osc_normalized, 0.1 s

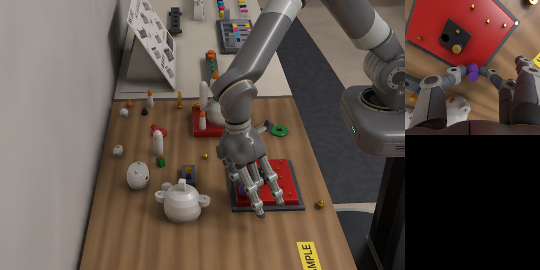R 497 298 55, -13 -1 -99, -51 86 5, 24, tips 0 -25 175, 30 100 175, 0 23 178, -30 99 175. Base. Camera 647 1365 904, -3 -84 -54, -100 4 0

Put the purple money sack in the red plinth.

[0.000, 0.003, 0.000, 0.000, 0.000, 0.114, 0.87, 0.000, 0.000, 0.000, 0.000, 0.000, 0.000, 0.000, 0.000, 0.000, 0.000, 0.000, 0.000, 0.000, 0.000, 0.000]
